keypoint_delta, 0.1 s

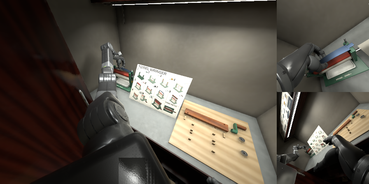R 197 406 -11, -68 -6 73, 73 -3 68, 96, tips 15 -12 123, 21 106 124, 4 106 125, -13 107 122, -28 104 102. L -156 400 794, 1 100 1, -53 2 -85, 20, tips 15 -29 125, 23 -64 125, 6 -64 125, -10 -43 56, -22 -41 51. Base. Head 63 41. Camera 588, 0 66 75, 100 0 0

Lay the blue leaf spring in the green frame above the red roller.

R500500500 L499500500509500513493501488t500492498i499505499m499503499r500501500l500500500 B500500500
